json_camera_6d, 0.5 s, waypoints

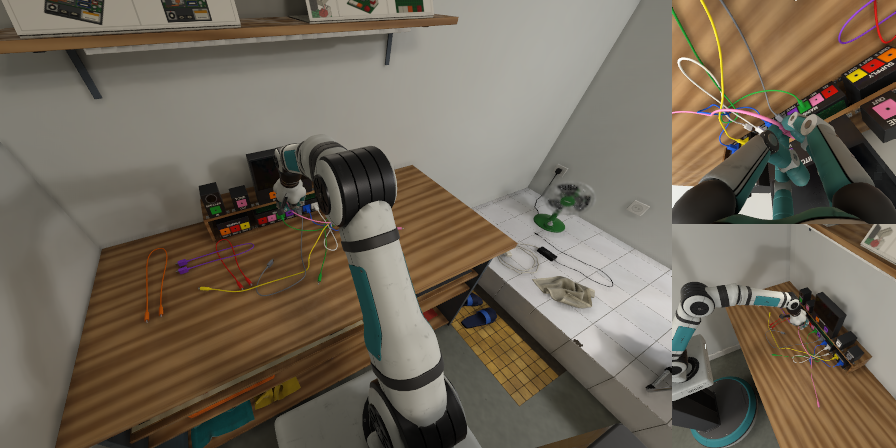R -167 -62 946, -15 48 87, -41 -83 39, 23, tips 0 28 100, 9 -3 147, 11 11 148, -11 11 148, -9 -3 147. Base. Camera 783, 0 -73 -68
{"arm": {"position": [-0.167, -0.062, 0.946], "rotation": [-0.901, 0.296, -0.318, -0.409, -0.826, 0.388], "gripper": 0.023, "thumb": [0.000, 0.028, 0.100], "index": [0.009, -0.003, 0.147], "middle": [0.011, 0.011, 0.148], "ring": [-0.011, 0.011, 0.148], "little": [-0.009, -0.003, 0.147]}, "base": [0.000, 0.000, 0.000]}

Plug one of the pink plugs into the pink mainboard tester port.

{"arm": {"position": [-0.166, -0.063, 0.946], "rotation": [-0.901, 0.296, -0.318, -0.408, -0.826, 0.388], "gripper": 0.008, "thumb": [0.000, 0.028, 0.100], "index": [0.000, 0.002, 0.141], "middle": [0.000, 0.008, 0.144], "ring": [0.000, 0.007, 0.143], "little": [0.000, 0.001, 0.142]}, "base": [-0.001, 0.028, 0.000]}
